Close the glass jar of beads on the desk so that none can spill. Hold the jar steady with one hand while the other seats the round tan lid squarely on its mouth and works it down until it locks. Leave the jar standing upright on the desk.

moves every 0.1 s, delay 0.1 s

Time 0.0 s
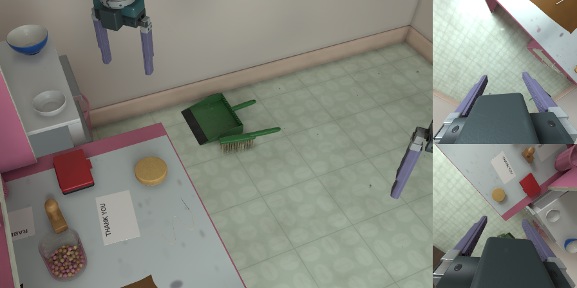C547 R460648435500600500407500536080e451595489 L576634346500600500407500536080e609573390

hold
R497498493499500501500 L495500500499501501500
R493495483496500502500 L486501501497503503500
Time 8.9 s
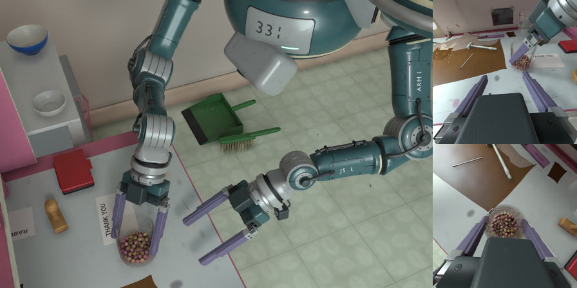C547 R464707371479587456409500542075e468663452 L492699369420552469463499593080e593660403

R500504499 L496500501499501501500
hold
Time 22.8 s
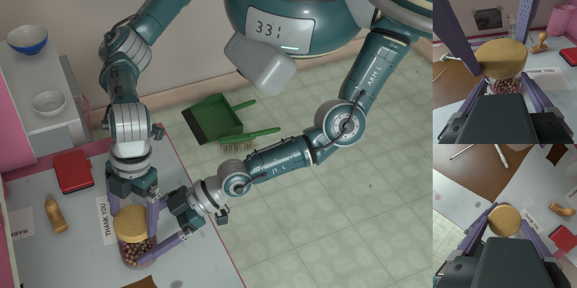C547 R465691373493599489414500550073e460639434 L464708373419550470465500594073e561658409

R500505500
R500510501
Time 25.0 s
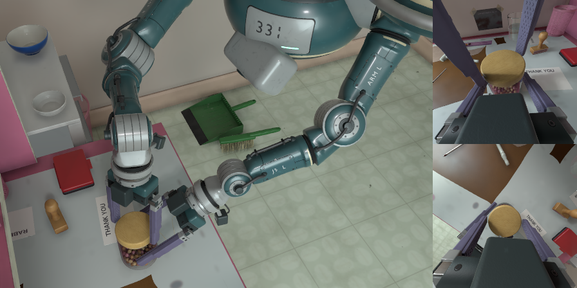C547 R465696373493599489414500551080e461641435 L464708373419550470465500594080e561658409

hold
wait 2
L505500502
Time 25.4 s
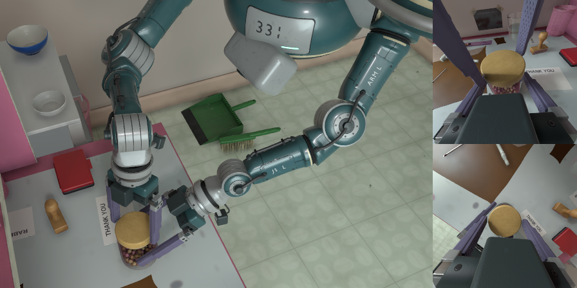C547 R465696373493599489414500551080e461641435 L464708373419550470465500594080e561658409

R500501500 L511499504
R500505499497500501500e496501504 L517498507
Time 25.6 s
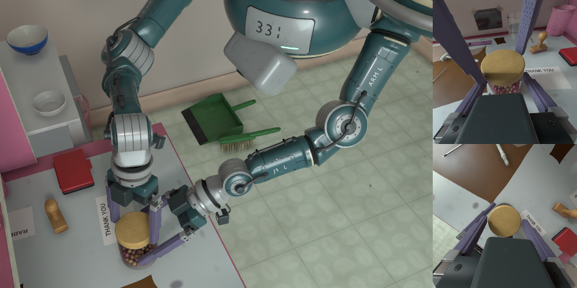C547 R465696373493599489414500551080e461641435 L465708373419550470465500594080e562658409

R500509499494499503500 L520498508
R499511499492498504500 L522498509
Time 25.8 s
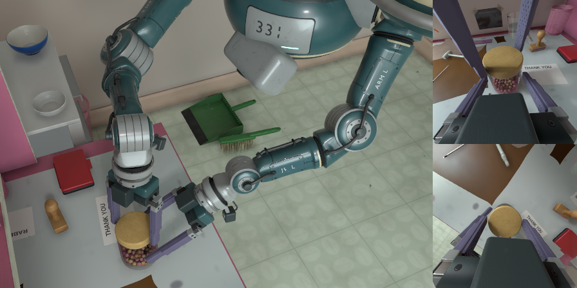C547 R465698373492599486414500550080e460641435 L469707375419550470465500594080e567661409

R500511498492497504500 L523497508
R499511498492497504500 L524496505
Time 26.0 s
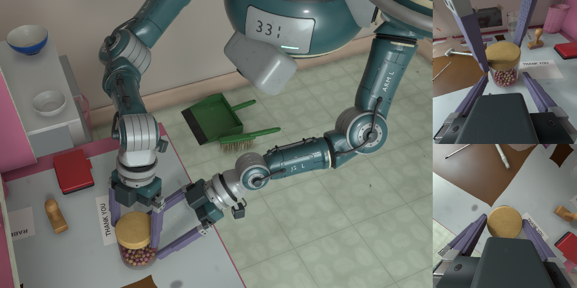C547 R465700373489597480413500549080e459643438 L474707376419550470465500594080e572663410

R499511498492498504500 L524495501
R499511498491498504500 L523494494
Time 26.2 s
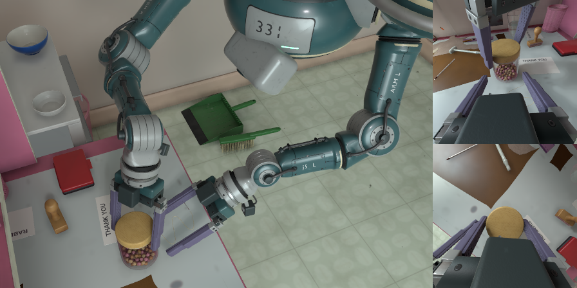C547 R465702372487596474412500547080e458645440 L479706377419550470465500594080e578665410

R499510497491498504500 L522493488
R499510498491498504500 L519493486
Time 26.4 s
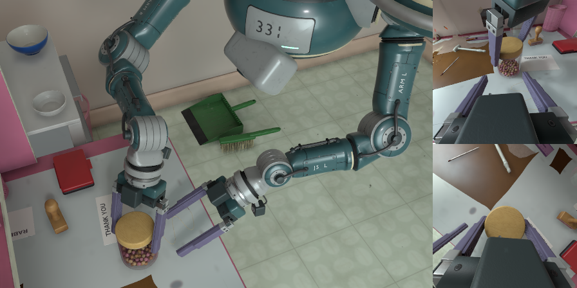C547 R465705372484593468411500546080e457647443 L484704376419550470465500594080e584665409

R499510498492498504500 L515494488
R499510499493498504500 L510496492
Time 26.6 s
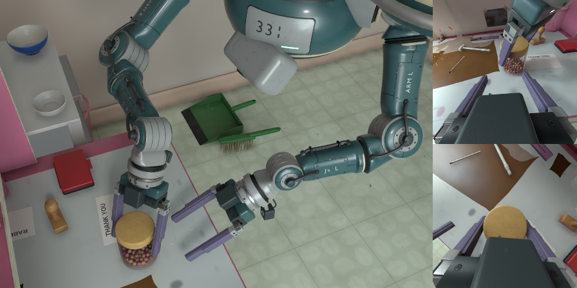C547 R465707371482591462411501545080e456649446 L487703373419550470465500594080e588663407

R499508499494498504500 L506497494
R500504499 L503499497
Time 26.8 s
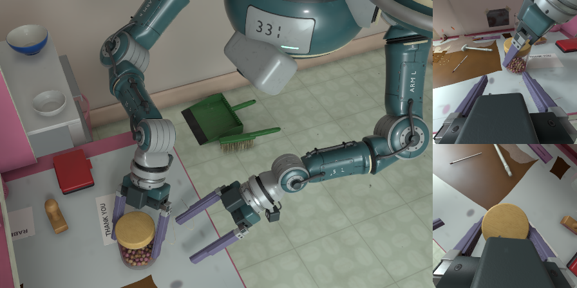C547 R465709371480588458410500543080e456651448 L489702371419550470465500594080e590662405

L501500499
hold
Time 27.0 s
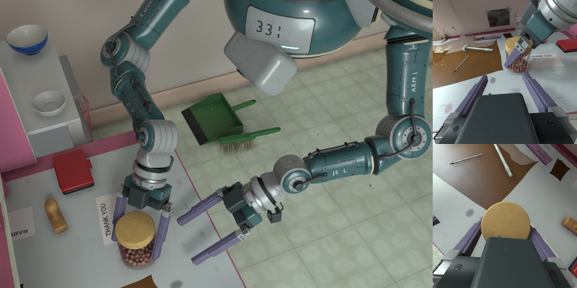C547 R465709371479587456410499543080e456652449 L490702371419550470465500594080e591661405

hold
R500500500500500500460
R500500500500500500460
R500500500500500500460
hold
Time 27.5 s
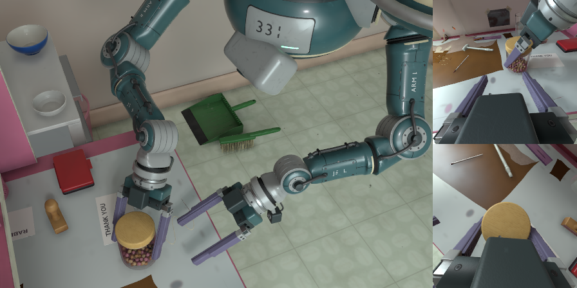C547 R465709371479587456410500543080e456652449 L490702371419550470465500594080e591661405

hold
R500500500500500500490
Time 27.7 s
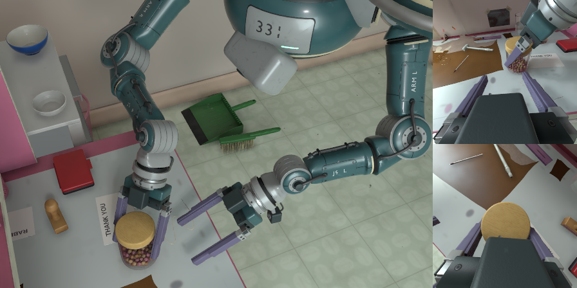C547 R465709371479587456410500543075e456652449 L490702371419550470465500594080e591661405

R500500500500500500490
R500500500500500500490
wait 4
R495489499
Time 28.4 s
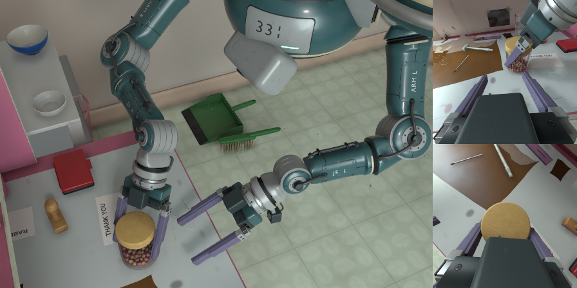C547 R464709371479587456410500543075e456652449 L490702371419550470465500594080e591661405

R488480498
R471481494
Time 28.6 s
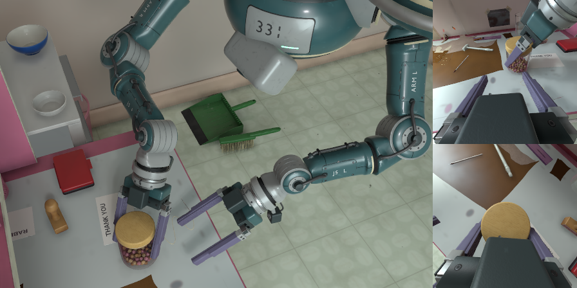C547 R464708371479587456410500543075e456651449 L490702371419550470465500594080e591661405

R456490492
R448495490
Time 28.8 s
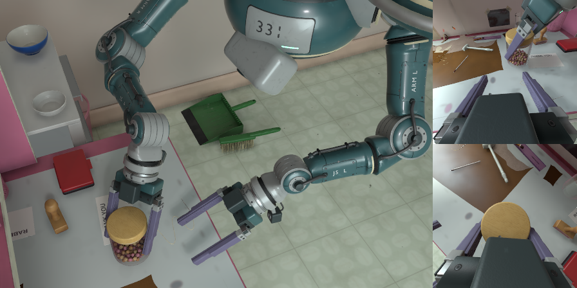C547 R459704370479587456410500543075e453649449 L490702371419550470465500594080e591661405

R447498489
R451500489
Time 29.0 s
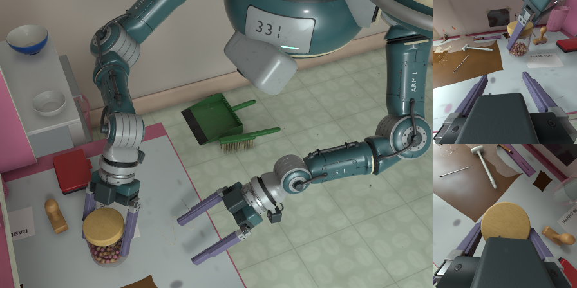C547 R448703368479588456409500542075e451646449 L490702371419550470465500594080e591661405

R459502490499499501500
R473508493
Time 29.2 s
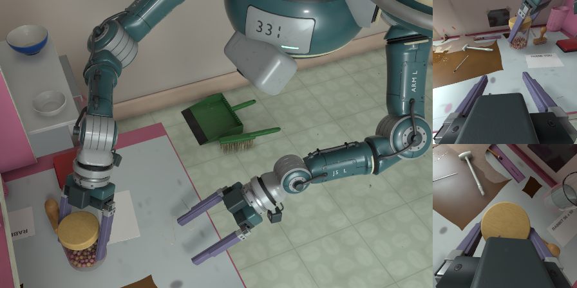C547 R437704366480588456409500543075e451644448 L490702371419550470465500594080e591661405

R485514496
R495513499
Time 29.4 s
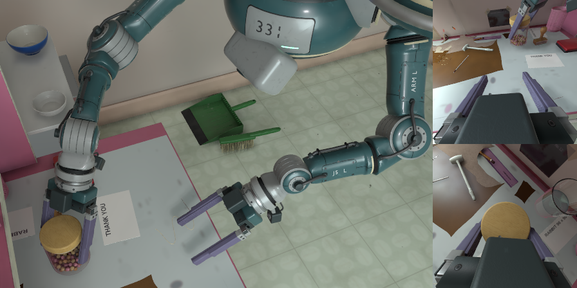C547 R431705365480587456409500542075e452643446 L490702371419550470465500594080e591661405

R500509500
R500504500
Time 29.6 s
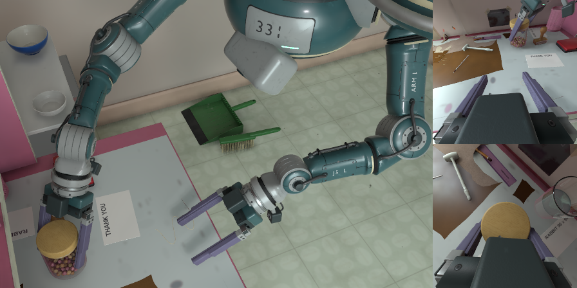C547 R430708365479587455409500542075e453644444 L490702371419550470465500594080e591661405

R500501499
hold
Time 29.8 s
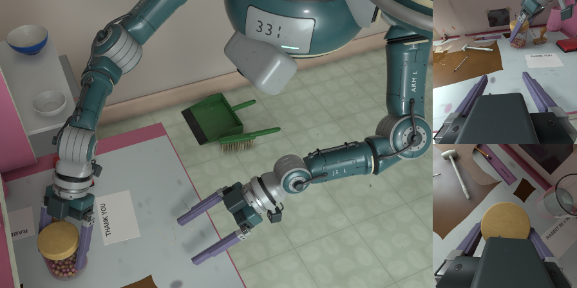C547 R430709365479587455409500542075e454644444 L490702371419550470465500594080e591661405

hold
R500501499500500500510
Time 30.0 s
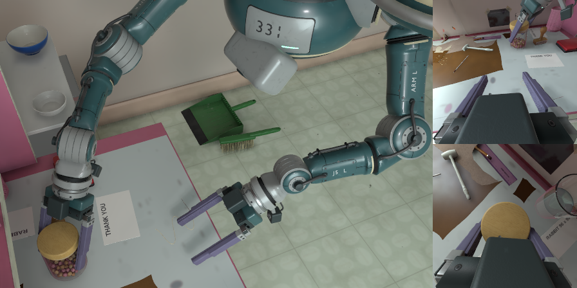C547 R430709365479587456409500542075e454644444 L490702371419550470465500594080e591661405

hold
hold
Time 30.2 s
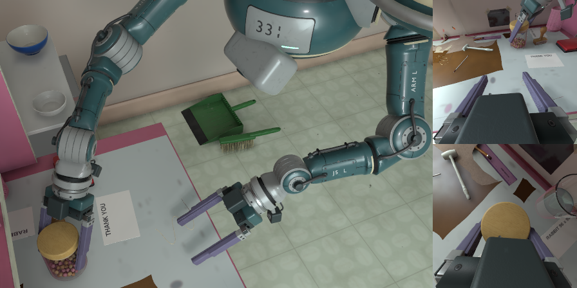C547 R430709365480587456409500542075e454644444 L490702371419550470465500594080e591661405

hold
hold
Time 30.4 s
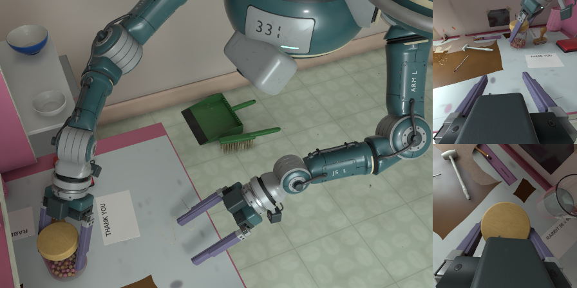C547 R430709364480587456409500542075e454644444 L490702371419550470465500594080e591661405

hold
hold
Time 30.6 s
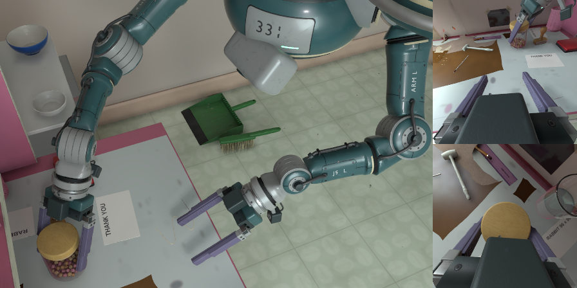C547 R430710364480587456409500542080e454644444 L490702371419550470465500594080e591661405

hold
R502492504
R504482509
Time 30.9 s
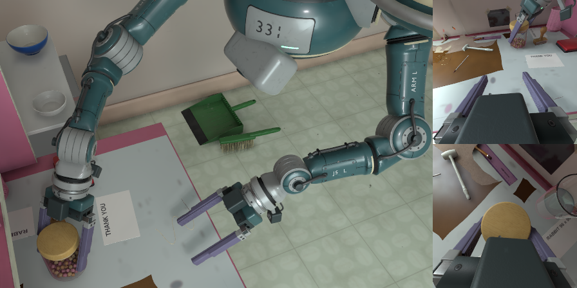C547 R430709364480587456409500542080e454644444 L490702371419550470465500594080e591661405

R506473515e479492521
R507468518
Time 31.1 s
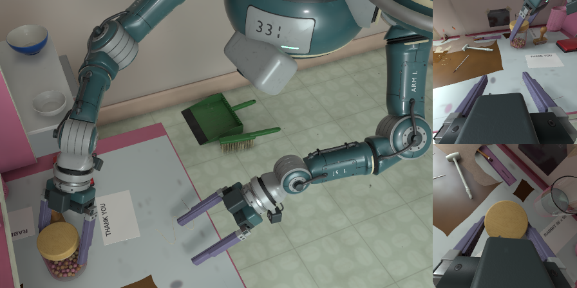C547 R431705367479587455409500542080e451644447 L490702371419550470465500594080e591661405

R508465519
R509465519
